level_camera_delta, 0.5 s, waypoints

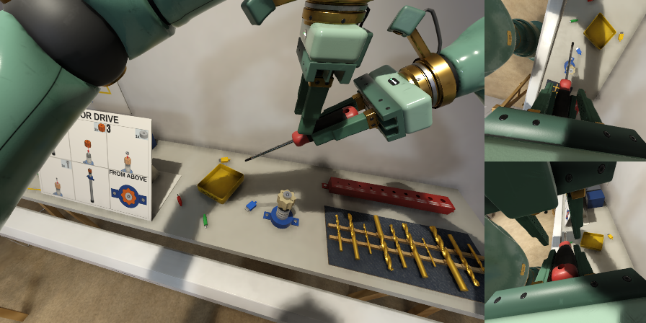R 125 176 260, -82 57 9, 10 -1 99, 32. L 96 152 262, -1 100 2, 11 -2 99, 46. Base. Camera 524, 0 69 72, 100 0 0

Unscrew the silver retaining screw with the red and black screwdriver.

R500500499500500500468 L462473508499570501500 B500500500
